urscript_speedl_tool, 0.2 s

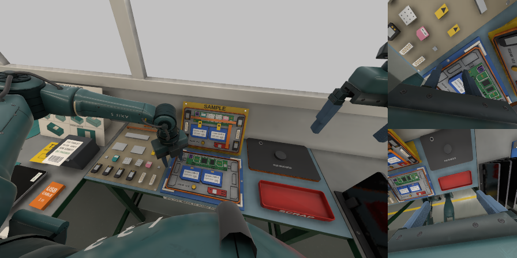R 324 207 214, 0 100 0, 98 0 -21, 110. L -78 456 310, 0 100 1, 87 0 49, 48. Base. Head 12 43. Camera 1266, 0 69 73, 100 0 0

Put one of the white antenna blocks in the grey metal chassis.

speedl(in_tool([0.000, 0.000, 0.000, 0.00, 0.00, 0.00]), a=5) # right
rq_move(0) # right
speedl(in_tool([-0.009, -0.128, 0.002, 0.00, 0.00, -1.28]), a=5) # left
rq_move(143) # left
set_base([0.000, 0.000, 0.00])
set_head([0.00, 0.00])
